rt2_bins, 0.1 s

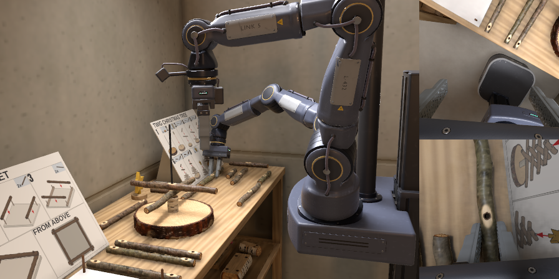R 560 -484 17, 4 36 -93, 100 -9 0, 20. L 331 329 343, 0 0 -100, 34 -94 0, 110. Base. Camera 29 1238 535, 30 -93 -20, -95 -30 -2

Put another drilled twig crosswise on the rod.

0 128 130 141 128 128 128 254 128 128 128 128 128 128 0 128 128 128
